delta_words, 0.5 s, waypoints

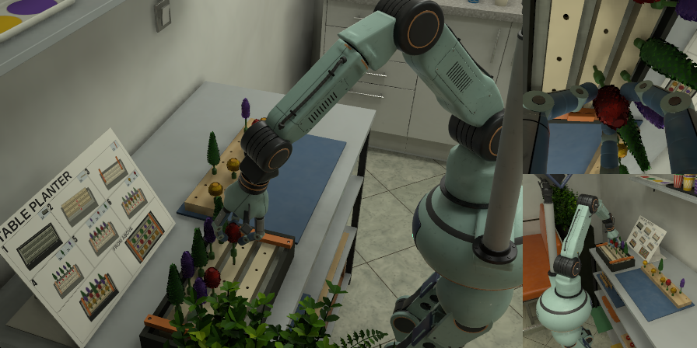R -60 822 918, -28 96 10, -83 -29 48, 28, tips 0 -23 146, 18 10 146, -20 11 146. Base. Camera 981, 0 59 81, 100 0 0

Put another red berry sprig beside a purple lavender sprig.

R left 1 down 10 away 3 tipaway 0 close 15t500507497i489494495m510495496 B500500500
